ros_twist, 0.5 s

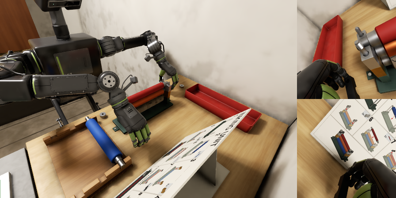R 583 20 886, 1 0 -100, 99 17 1, 52, tips 14 14 124, 21 87 125, 4 74 124, -12 76 122, -27 78 109. L 405 382 886, -1 0 -100, -95 -31 1, 53, tips 15 -13 124, 22 -86 125, 4 -75 124, -12 -76 122, -27 -78 109. Base. Camera 867 -193 1321, -59 55 -60, 67 75 3

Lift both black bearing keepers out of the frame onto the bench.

right_twist: {linear: {x: 0.002, y: 0.000, z: -0.085}, angular: {x: -0.01, y: 0.01, z: 0.00}}
right_gripper: {position: 0.037}
right_thumb: {thumb_x: 0.000, thumb_y: 0.000, thumb_z: 0.000}
right_index: {index_x: 0.000, index_y: 0.000, index_z: 0.000}
right_middle: {middle_x: 0.000, middle_y: 0.000, middle_z: 0.000}
right_ring: {ring_x: 0.000, ring_y: 0.000, ring_z: 0.000}
right_little: {little_x: 0.000, little_y: 0.000, little_z: 0.000}
left_twist: {linear: {x: -0.005, y: 0.006, z: -0.076}, angular: {x: 0.00, y: -0.01, z: 0.02}}
left_gripper: {position: 0.038}
left_thumb: {thumb_x: 0.001, thumb_y: -0.002, thumb_z: 0.000}
left_index: {index_x: -0.002, index_y: 0.001, index_z: 0.000}
left_middle: {middle_x: 0.000, middle_y: 0.000, middle_z: 0.000}
left_ring: {ring_x: 0.000, ring_y: 0.000, ring_z: 0.000}
left_little: {little_x: 0.000, little_y: 0.000, little_z: 0.000}
cmd_vel: {linear: {x: 0.000, y: 0.000}, angular: {z: 0.000}}
